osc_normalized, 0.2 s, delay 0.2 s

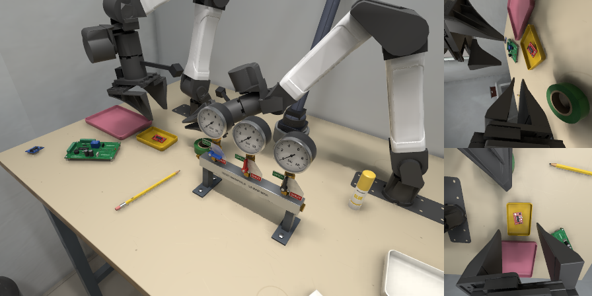R 248 -289 99, -1 13 -99, 96 28 3, 70. L 219 -210 77, 68 -64 -37, -16 36 -92, 14. Camera 673 207 436, -68 -45 -58, -58 81 4

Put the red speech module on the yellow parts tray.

done
